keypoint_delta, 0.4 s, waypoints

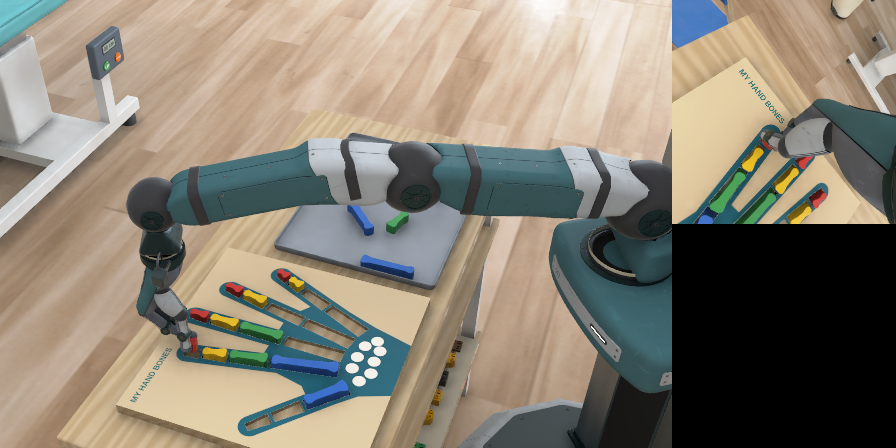R -224 956 898, 59 80 -12, -78 60 16, 0, tips 45 48 119, 20 45 121, 5 41 64. Base. Camera 1001, 0 64 77, 100 0 0

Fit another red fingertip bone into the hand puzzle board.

R500502500502500508502500506t498501500i500499499m500499500 B500500500
